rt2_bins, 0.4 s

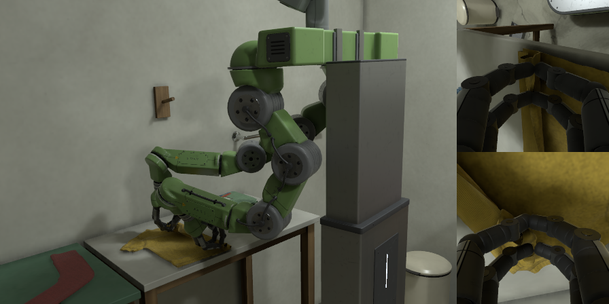R 550 149 37, 7 -12 -99, 52 85 -6, 0, tips 19 -7 143, 18 2 141, -18 8 144, -18 -7 143. L 333 123 30, -6 -62 -79, 8 78 -62, 0, tips 18 8 144, 18 -6 143, -18 -5 143, -18 5 142. Base. Camera -606 999 579, 69 -70 -20, -72 -70 -4

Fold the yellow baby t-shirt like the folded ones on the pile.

0 128 132 126 123 127 128 255 128 128 128 128 128 128 128 128 128 128 128 128 128 132 127 118 129 128 255 128 128 128 128 128 128 128 128 128 128 128 128 128 128 128
